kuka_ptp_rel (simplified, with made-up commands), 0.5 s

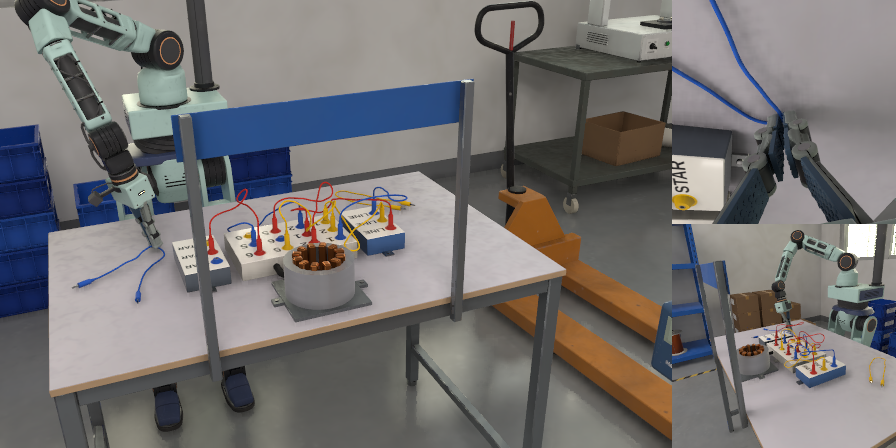R joints 56 61 40 111 -45 38 -105, 404 -107 836, -11 24 -97, -90 -44 0, 3. Torso joints 451. Base. Camera 1983 -203 1546, -86 31 -41, 35 94 -3

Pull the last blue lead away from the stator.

PTP_REL {A1 -0.55, A2 0.72, A3 -0.65, A4 -0.22, A5 -0.50, A6 -0.54, A7 0.16}
GRIP(0.4)
